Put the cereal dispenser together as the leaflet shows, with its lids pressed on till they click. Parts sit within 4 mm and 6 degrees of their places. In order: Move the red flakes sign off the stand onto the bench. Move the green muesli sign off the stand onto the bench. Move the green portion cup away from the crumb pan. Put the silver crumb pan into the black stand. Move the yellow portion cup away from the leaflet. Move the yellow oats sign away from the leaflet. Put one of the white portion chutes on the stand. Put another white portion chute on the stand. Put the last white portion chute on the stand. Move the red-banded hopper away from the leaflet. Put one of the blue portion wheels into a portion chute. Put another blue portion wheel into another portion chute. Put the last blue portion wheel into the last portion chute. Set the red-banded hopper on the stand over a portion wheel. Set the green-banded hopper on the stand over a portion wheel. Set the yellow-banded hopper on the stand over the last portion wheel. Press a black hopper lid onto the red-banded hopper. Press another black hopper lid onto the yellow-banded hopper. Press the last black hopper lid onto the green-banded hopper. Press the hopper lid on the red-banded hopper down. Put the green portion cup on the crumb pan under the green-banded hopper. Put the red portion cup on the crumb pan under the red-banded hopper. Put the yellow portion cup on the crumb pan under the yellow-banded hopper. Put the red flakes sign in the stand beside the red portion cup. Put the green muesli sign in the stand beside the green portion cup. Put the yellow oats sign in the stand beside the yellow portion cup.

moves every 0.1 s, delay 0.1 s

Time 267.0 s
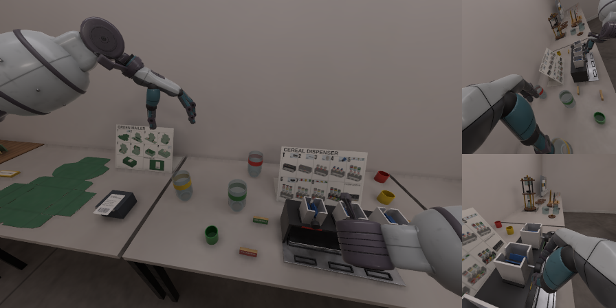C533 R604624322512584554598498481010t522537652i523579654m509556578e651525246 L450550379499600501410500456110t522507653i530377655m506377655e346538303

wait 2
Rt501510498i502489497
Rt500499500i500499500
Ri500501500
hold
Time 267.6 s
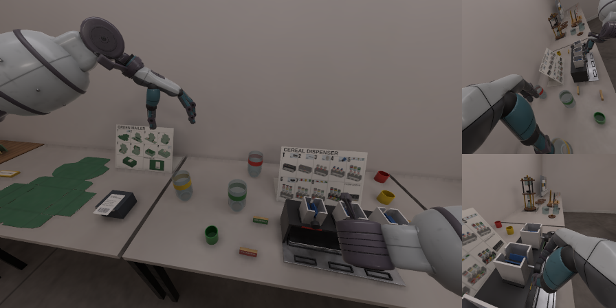C533 R604624322512584554598498481011t522536653i523580654m509556578e652525246 L450550379499600501410500456110t522507653i530377655m506377655e346538303

Rt500500499i500501500
Ri500501500
Rt500495500i499505500m500500501
Rt500490501i499510500m500499506
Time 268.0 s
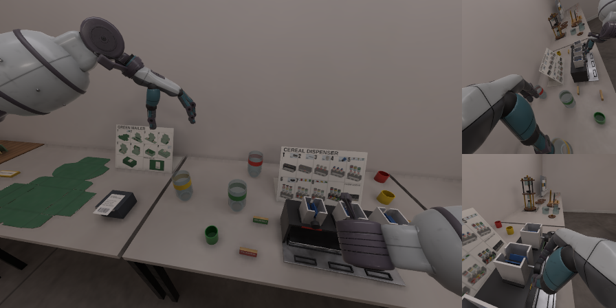C533 R604624322512584554598498481014t522535652i523582655m509556578e652525246 L450550379499600501410500456110t522507653i530377655m506377655e346538303

Rt500489501i499510500m500499507
Rm500500507
Rm500500507
Rm500500507
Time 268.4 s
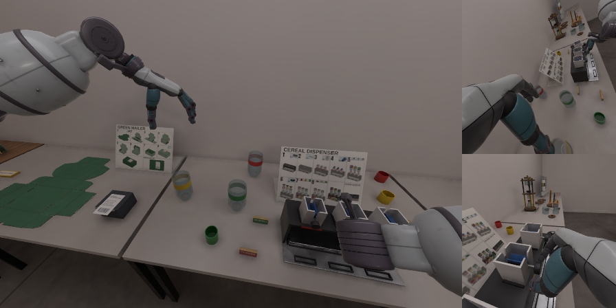C533 R604624322512584554598498481029t522524653i522592655m509555585e652525246 L450550379499600501410500456110t522507653i530377655m506377655e346538303

Rm500499506
hold
hold
hold
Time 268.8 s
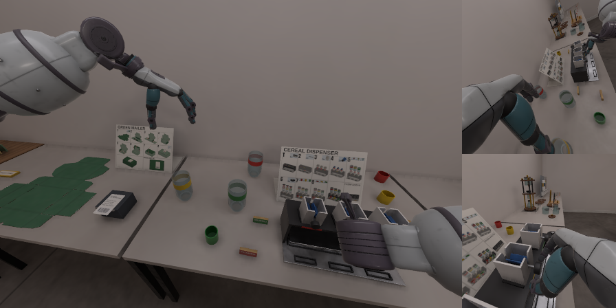C533 R604624322512584554598498481030t522523653i522593655m509554593e652525246 L450550379499600501410500456110t522507653i530377655m506377655e346538303

R499489499 L508506506
R499476496 L516512513
R499462492 L526518520500501500500
R502455489499499500500e505474475 L533522524
